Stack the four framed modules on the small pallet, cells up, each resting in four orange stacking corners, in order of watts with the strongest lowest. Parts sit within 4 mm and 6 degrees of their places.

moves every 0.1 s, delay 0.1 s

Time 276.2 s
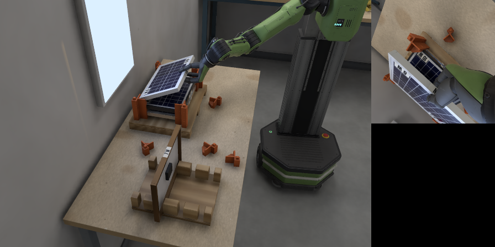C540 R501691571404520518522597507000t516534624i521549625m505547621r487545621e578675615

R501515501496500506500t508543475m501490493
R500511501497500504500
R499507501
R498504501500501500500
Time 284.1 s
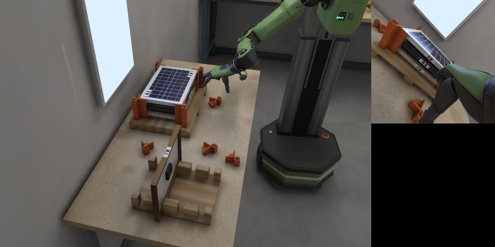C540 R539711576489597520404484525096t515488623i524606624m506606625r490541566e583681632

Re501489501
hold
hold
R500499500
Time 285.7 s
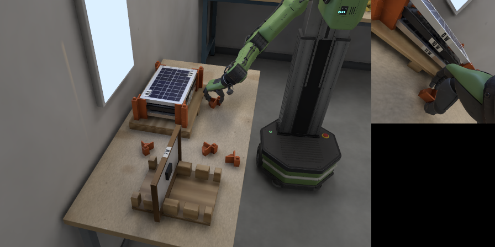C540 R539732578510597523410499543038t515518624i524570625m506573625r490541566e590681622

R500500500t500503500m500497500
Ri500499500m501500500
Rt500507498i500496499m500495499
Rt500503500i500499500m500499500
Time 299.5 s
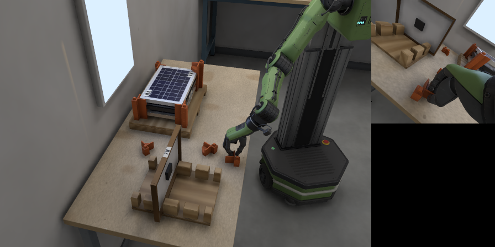C540 R552734489499600491401500511005t515537625i523557626m507557625r490540566e603676561

R500502500t500508497i499497498m499497498r500500499
R500501500t501516494i499493497m499494497r500500497
R500498500t502521491i498491496m500492496
R500490500501500501500t502519492m500492496r500500497
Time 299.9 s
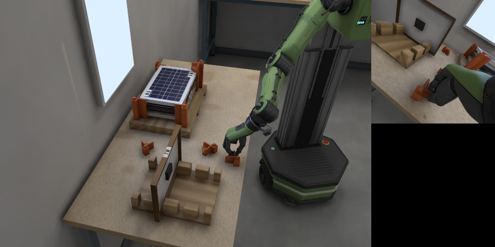C540 R552734489499600491401500511003t515538625i523556625m506556625r490540565e603676561

R500480500501501501500i498490496m500491496r500500497
R496469496501500502500m499491496
R490461492501499501500r500500497
R482454488501498500500
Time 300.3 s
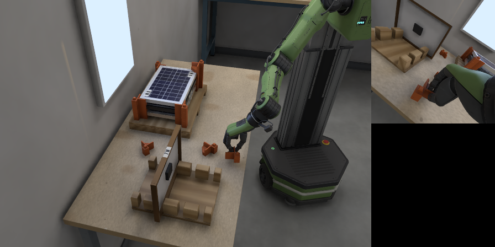C540 R552728489497600493401498512002t515539624i524556625m507556625r490540561e602674561

R477448486501497499500r500501497
R476445488500496499500
R478446491499496499500
R482452494499496499500r500501499
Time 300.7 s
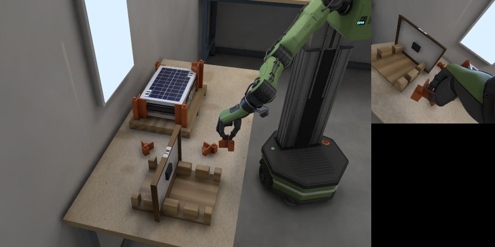C540 R542704483498600494400498507002t515539624i524556625m506556625r490541557e598662553

R485460496498497500500
R488471498498498500500
R491482499499498499500r500501499
R495491499
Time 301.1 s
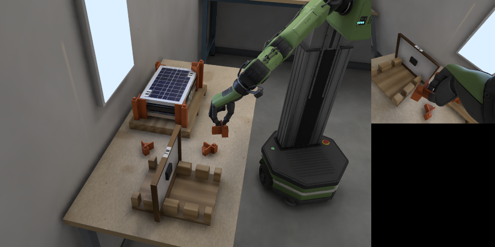C540 R536687481499600492400499503002t515539624i524556625m506556625r490542557e595652550

hold
hold
B500500499
R500499500 B497500490
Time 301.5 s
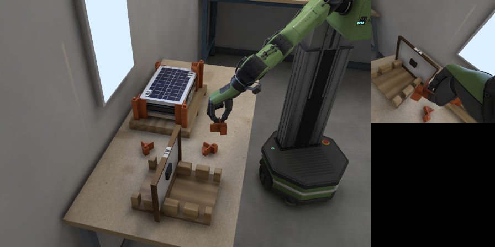C540 R534684481500600491400500501002t515539624i524556625m506556625r490543556e595650549

R500499500 B493500473
R498499503 B489500455
B486501443
R498499502 B484501439
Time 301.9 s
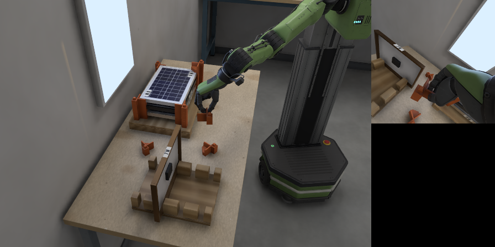C540 R520684501499600492401500511002t515539624i524556625m506556625r490543556e589650560

B485501443
B488501454
B492500470
R502500497
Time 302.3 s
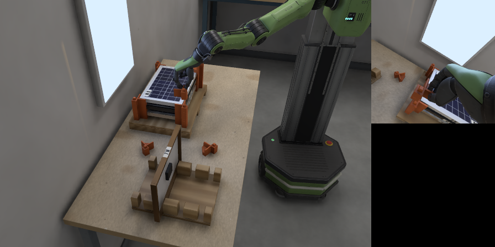C540 R501684537498600491404500527002t515539624i524556625m506556625r490543556e578650585

R503500496
hold
R501500500
hold
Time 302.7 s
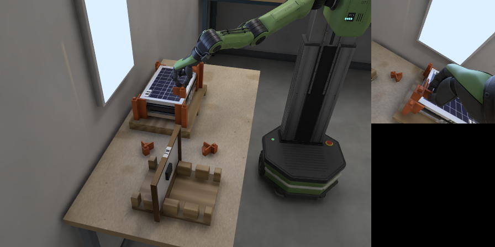C540 R501684537498600492404500527002t515539624i524556625m506556625r490543556e578650588

hold
hold
R501500499
R504503499500500503500i497489496
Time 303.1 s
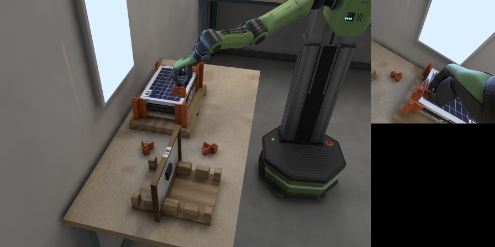C540 R501684538498600492404500527002t515539624i524556625m506556625r490543556e578650588

R507506499501500505500
R505505500
R502502500500500501500
hold
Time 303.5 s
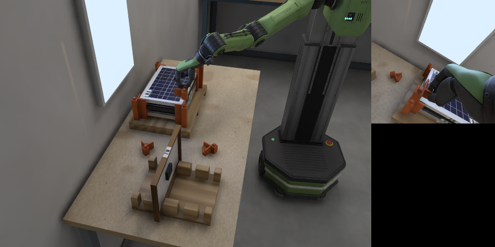C540 R503686538493599492404496527002t515539624i523555625m506556625r490543556e578654590

hold
hold
R500508500500500501500
R500515499500499502500
R501516499
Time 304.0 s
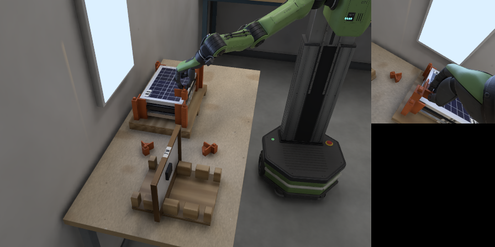C540 R503687538492599492404495527002t515539624i523555625m506556625r490543556e578655590

R501513500
R500509500
R500507500
R501507500
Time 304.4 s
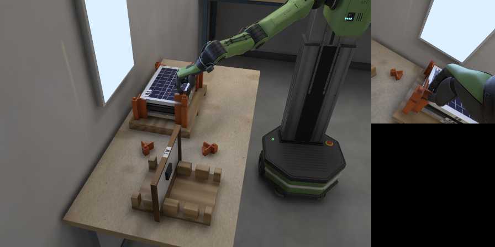C540 R503693537491599492404494527002t515539624i523555625m506556625r490543556e579657591

R501507499
hold
hold
hold
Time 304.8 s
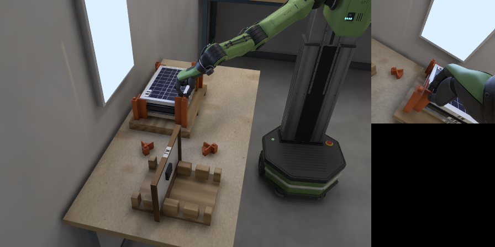C540 R503696537491599492404494527002t515539624i523556625m506556624r490543556e580658591

hold
Rt502514495i499492497m500494497
Rt501505499i500497499m500498499
R501498499t500499500i500501500m500501500
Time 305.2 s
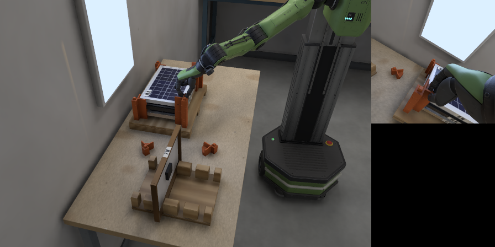C540 R503696537491599492404494527002t515539624i523556625m506556624r490543556e580658591

R501496499t500498500i499502500m500502500
R500490499t500497500i499503500m500503500
R500483502500501500500t500496500i500504500m500504500
R502480510501505499500t500492500i500508500m500507500r500498504
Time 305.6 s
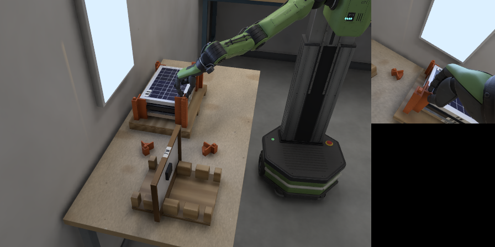C540 R503693537491599492404494527008t515535624i523559626m506559625r490543556e579658591

R507483518503510498500i501507500m500506501r500497506
R519499523504515497500t500495500m500505501r500498507
R532519523505518496500r500500506
R538534516505517495500m500501500
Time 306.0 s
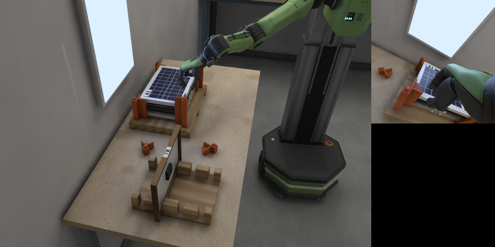C540 R507688544493600496408495540022t515528624i523566626m506565625r490540561e578657594

R537542509504515495500
R530546509503514495500r500500501
R521546513503514496500
R510540517503513497500
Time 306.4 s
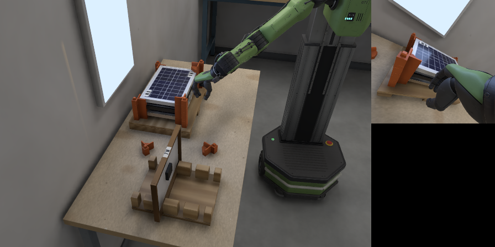C540 R523708550500600503422498562023t515528624i524566626m506566625r490540565e583667595

R501531519503511498500
R497522517502508499500
R497514513502505500500
R498507507501503500500
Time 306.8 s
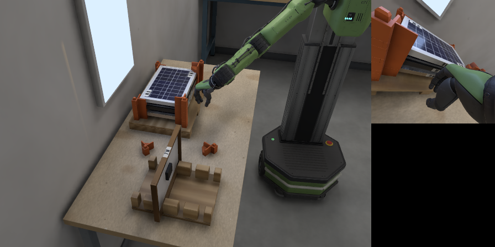C540 R524720557503600507431498573023t515528624i524566626m506566625r490540566e585670595

hold
hold
hold
B503500501
B513500503
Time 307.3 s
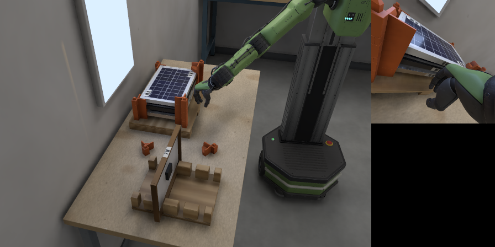C540 R523722559504600507433497574023t515528624i524566626m506566625r490540566e585670595

B528500506
B541500511
B551501514
R501501498 B557501516
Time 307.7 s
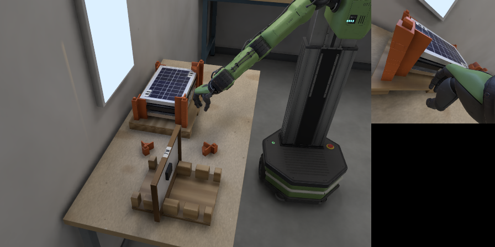C540 R523721547504600507432497574023t515528624i524566626m506566625r490540566e584670583

B559501514
B557501513
B552501511
B543501509
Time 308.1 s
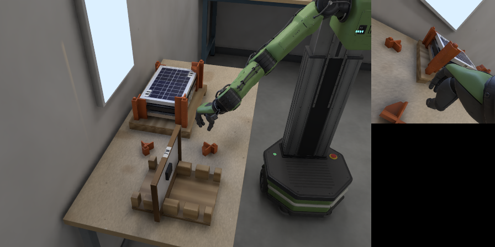C540 R524722517503600508430497571023t515528624i524566626m506566625r490540566e584670553

B531501506
B517501502
hold
hold
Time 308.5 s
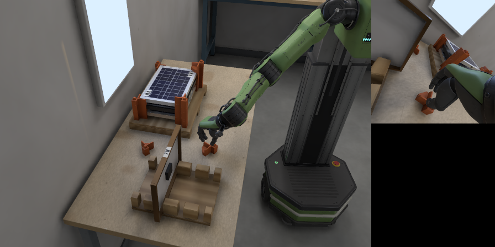C540 R526722495503600508428497569023t515528624i524566626m506566625r490540566e584670536

hold
hold
hold
hold
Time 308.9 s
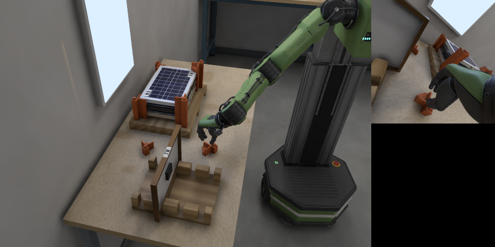C540 R526722496503600508428497569023t515528624i524566626m506566625r490540566e584670537

hold
R501510500499500500500 B500500500
R501522498498499500500
R501526498498499499500
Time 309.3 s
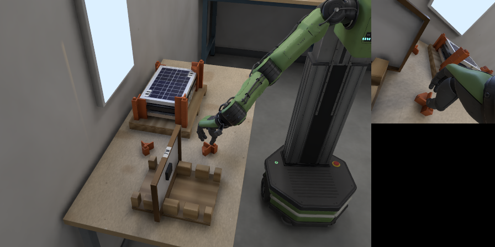C540 R526723496503600507428497569023t515528624i524566626m506566625r490540566e585670537

R500523499498499499500
R500514500
hold
R500501500
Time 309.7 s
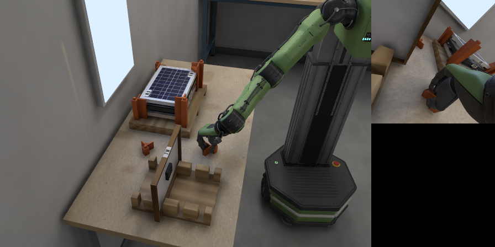C540 R526733496504600505427500568023t515528624i524566626m506566625r490540566e587672535

hold
hold
hold
R500500501500502500500t500505500i500494500m500495500
R500501502500503500500
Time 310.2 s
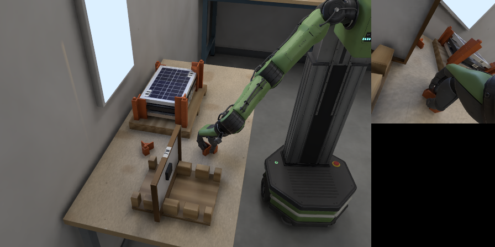C540 R526733496504600504427500568023t515528624i524566626m506566625r490540566e587672535

Rt500505500i500494500m500495500
R500501500t500504500i500494500m500495500
R500501500t500504500i500494500m500495500
R500501500t500504500i500494500m500494500
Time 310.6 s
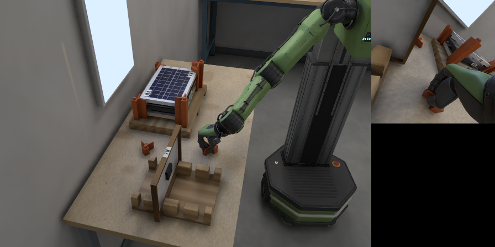C540 R526734496504600504429500570011t515533624i524559626m506560626r490540566e587672535

R500501500t500505500i500493500m500494500
R500502500t500500499i500498500m500494500
R500503500500500500500t500505498i499496498m500498498
Rt501514496i498494497m499496497r500500498
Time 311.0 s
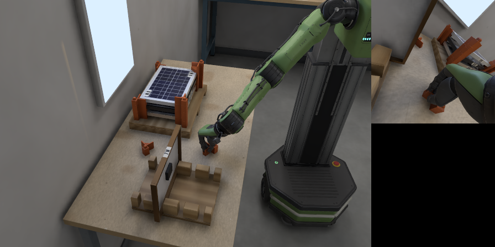C540 R526734496504600504429500570004t515535625i524554627m506554626r490540566e587672535

R501502499500500500500t502522492i498491496m499494495r500500497
R501499500t503522492i498490496m499493496
R500491500501500500500m500491496r500500497
R497481501501500501500i497489496r500500497
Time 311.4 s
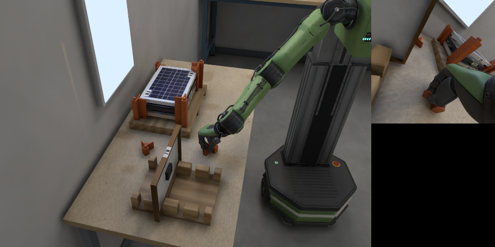C540 R526734496504600504429500570002t515537624i524553626m506554625r490540563e587672535

R485479505500497505500
R470481510499492509500r500501497
R455485515499487512500
R445486517498484514500
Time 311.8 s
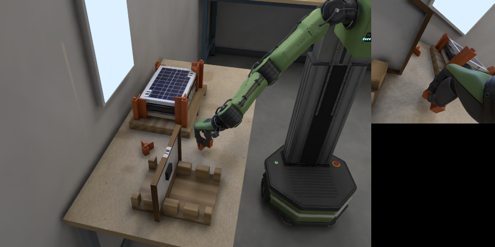C540 R521727498499600505426496568002t515537624i524553626m507554625r490540560e583671540

R442483516499480516500r500501498
R444479513500477518500
R448474510500475518500
R453470506502474517500r500501499
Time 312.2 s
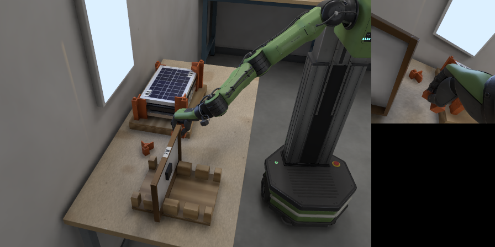C540 R493718505473596499413476542002t515537624i524553626m507554625r490542557e576666552

R460467502503473516500
R468466498504473515500
R477466493505473514500
R484467491506473512500
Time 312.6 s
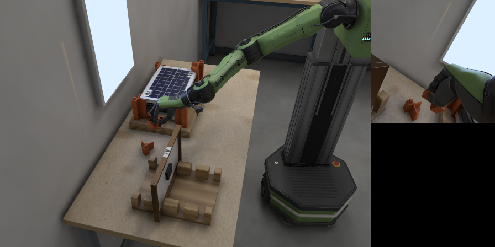C540 R475704506453588489412453505002t515537624i524553626m507554625r490543556e569658563

R491470489506473511500
R497472487507474509500
R503474485508475508500
R508476483508474508500
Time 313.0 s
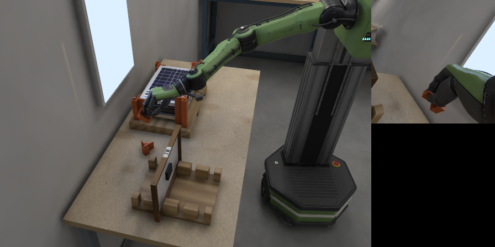C540 R470691500446581476427441466002t515537624i524553626m507554625r490543556e565648570

R513478481509472507500
R518480482510472506500
R524484482511472505500
R529487483511471504500
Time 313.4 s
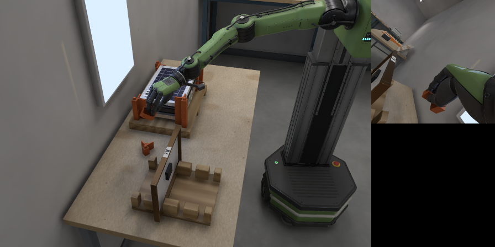C540 R475681492450579466455442432002t515537624i524553626m507554625r490543556e562637571

R533490485512471503500
R535493487512472501500
R539495490512472500500t504520492
R541497492513472500500
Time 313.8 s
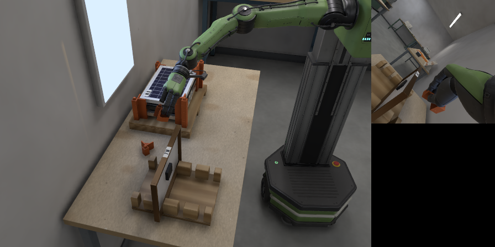C540 R489677485462584461492455411002t515537624i524553626m507554625r490543556e561627569

R543499496514472499500
R544500499514472497500
R545501502514473496500
R545502505515473495500
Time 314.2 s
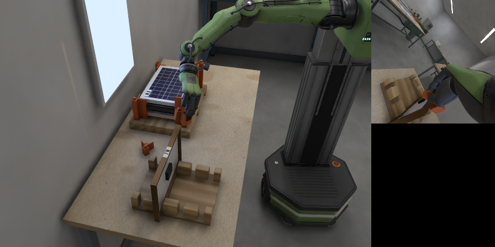C540 R506677483476591465527472408002t515537624i524553626m507554626r490543556e562618563

R545502508515473494500i497489495m498490494
R543501510515475493500
R538501511513478493500
R531502511511482494500
